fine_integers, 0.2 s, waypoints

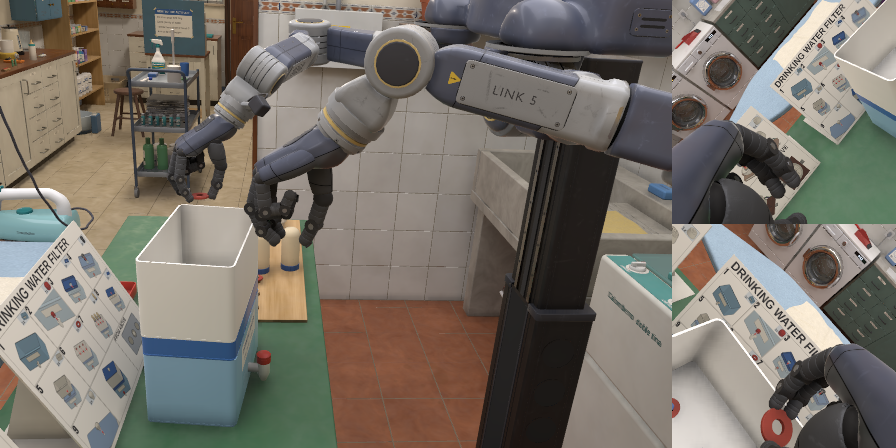R 538 -46 388, 0 0 -100, 97 25 0, 24, tips 15 27 124, 24 66 125, 7 66 125, -10 41 58, -22 42 52. L 391 326 470, 0 -1 -100, -94 35 0, 20, tips 15 -30 124, 24 -65 126, 6 -65 126, -10 -40 66, -21 -39 59. Base. Camera 418 972 740, -11 -92 -37, -99 10 6
53794,-4602,38800,-19262,-24800,37,2446,1510,2663,12416,2381,6578,12485,652,6640,12529,-1036,4130,5769,-2159,4164,5222,39063,32563,46953,17914,-25722,72,1969,1523,-2984,12415,2428,-6455,12557,582,-6451,12578,-978,-3999,6610,-2138,-3871,5926,0,0,0

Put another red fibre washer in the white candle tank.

54076,-3882,29737,-18123,-25712,-84,988,1562,3390,12261,2325,6253,12410,642,6222,12399,-1011,4109,5788,-2089,4039,5348,39058,32443,47056,17932,-25682,30,1919,1443,-3018,12414,2438,-6499,12557,610,-6494,12576,-983,-4003,6608,-2116,-3862,5922,5,-25,-2
